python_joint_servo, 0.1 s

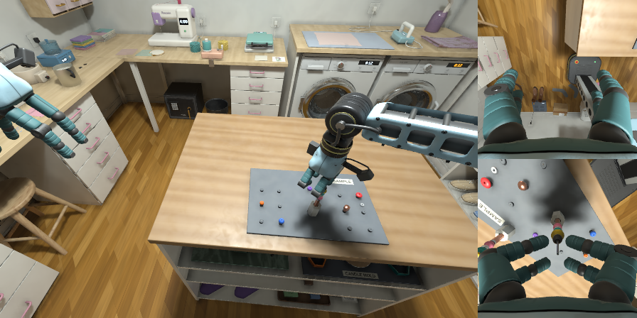R joints 102 43 -106 101 -83 80 96, 481 -168 118, 0 0 -100, -77 64 0, 19, tips 19 -18 109, 19 18 109, -19 17 109, -19 -18 109. L joints 3 116 18 108 121 -100 114, 375 381 323, 0 0 -100, 0 -100 0, 112, tips 19 66 131, 19 -66 131, -19 -66 131, -19 66 131. Torso joints 721. Base. Camera 134 8 563, 69 6 -72, 9 -100 0
right.servo_j([1.772, 0.747, -1.849, 1.755, -1.451, 1.405, 1.675])
right.gripper.move(0.019)
right.move_thumb(0.019, -0.018, 0.109)
right.move_index(0.019, 0.018, 0.109)
right.move_middle(-0.019, 0.017, 0.109)
right.move_ring(-0.019, -0.018, 0.109)
left.servo_j([0.047, 2.021, 0.310, 1.881, 2.117, -1.741, 1.990])
left.gripper.move(0.112)
left.move_thumb(0.019, 0.066, 0.131)
left.move_index(0.019, -0.066, 0.131)
left.move_middle(-0.019, -0.066, 0.131)
left.move_ring(-0.019, 0.066, 0.131)
torso.move(0.721)
base.move(0.000, 0.000, 0.000)

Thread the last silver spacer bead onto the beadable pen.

right.servo_j([1.811, 0.751, -1.825, 1.753, -1.415, 1.452, 1.655])
right.move_middle(-0.019, 0.017, 0.108)
left.servo_j([0.048, 2.020, 0.309, 1.882, 2.117, -1.742, 1.990])
